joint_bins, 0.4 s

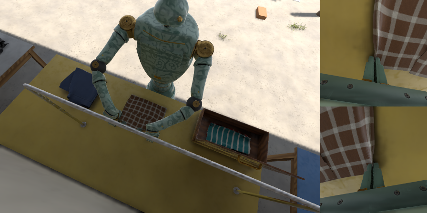R joints 78 20 -96 63 105 -85 -20, 550 -148 24, -3 1 -100, 100 0 -3, 2. L joints 71 16 -83 60 98 -94 -17, 554 126 23, -2 1 -100, -100 0 2, 3. Torso joints 351. Base. Camera 764 196 1073, -39 -9 -92, -36 93 6

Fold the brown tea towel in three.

143 144 123 166 129 123 152 0 136 145 127 169 134 116 156 0 129 128 128 128
